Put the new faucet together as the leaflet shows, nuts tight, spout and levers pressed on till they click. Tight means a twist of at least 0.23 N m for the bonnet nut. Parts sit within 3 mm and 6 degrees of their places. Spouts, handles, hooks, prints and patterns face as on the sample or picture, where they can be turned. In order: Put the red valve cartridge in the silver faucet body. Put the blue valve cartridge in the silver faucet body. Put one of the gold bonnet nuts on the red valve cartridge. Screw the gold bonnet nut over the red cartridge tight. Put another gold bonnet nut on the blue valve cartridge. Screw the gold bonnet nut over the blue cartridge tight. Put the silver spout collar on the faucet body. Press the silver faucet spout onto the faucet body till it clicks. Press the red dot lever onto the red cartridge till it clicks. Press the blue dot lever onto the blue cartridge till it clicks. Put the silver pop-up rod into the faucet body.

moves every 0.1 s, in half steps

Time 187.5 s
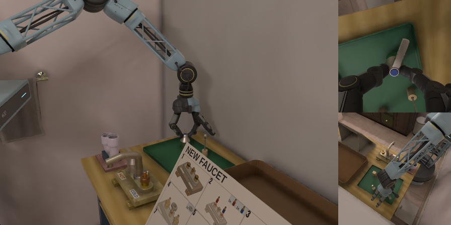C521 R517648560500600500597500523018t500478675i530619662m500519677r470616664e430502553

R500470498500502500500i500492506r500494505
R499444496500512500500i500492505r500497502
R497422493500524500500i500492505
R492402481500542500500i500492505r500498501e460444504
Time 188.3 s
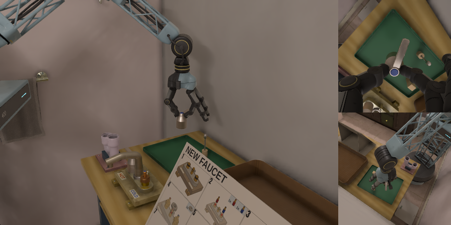C521 R512617547500600501594500466017t500478675i530599675m500519677r470605672e417483552

R468466419498566502500
R466482417498566502500
R466490417500568502500e485484499
R466498419500568500500
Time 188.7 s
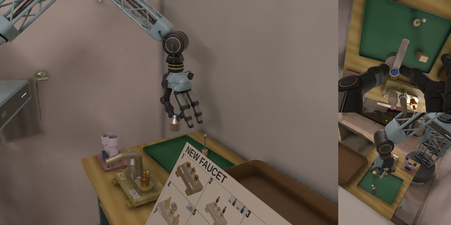C521 R505614530500600501567501426017t500478675i530598676m500519677r470605672e413477551

R466500421498566500500
R466500419498566502500
R466498419498566502500
R466498419498566500500
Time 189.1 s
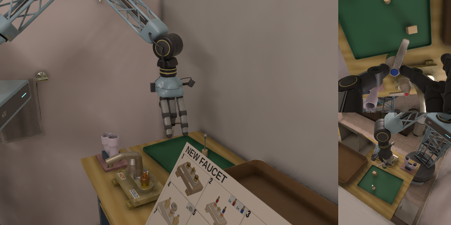C521 R498614514500600500525501403017t500478675i530598676m500519677r470605672e412475549

R464500419498566500500e502500500
R463500415500566500500e506504499
R463500413500566500500e509504494
R462500408498566500500
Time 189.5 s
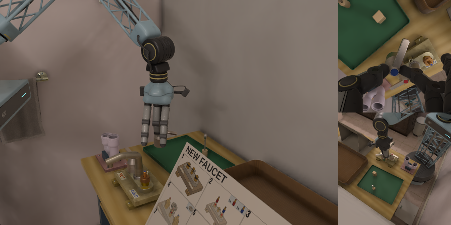C521 R490614496501600501477501403017t500478675i530598676m500519677r470605672e413475548

R459502404498566502500
R458508396500566502500
R457516394500562500500
R465534411498548500500e537526479
